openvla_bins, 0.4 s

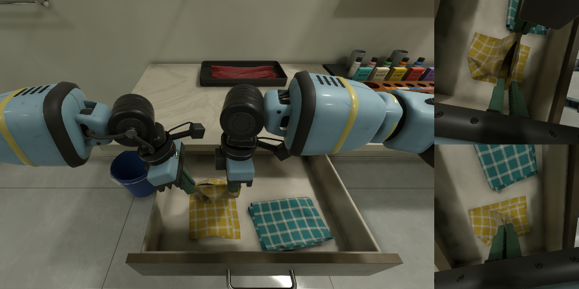R 40 99 448, -1 74 67, 5 67 -74, 3. L -66 100 446, 36 68 64, 5 67 -74, 9. Base. Head 0 45. Camera 1200, 0 -71 -71

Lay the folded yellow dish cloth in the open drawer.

128 151 133 123 129 127 9 128 152 133 123 128 127 16 128 128 128 128 128
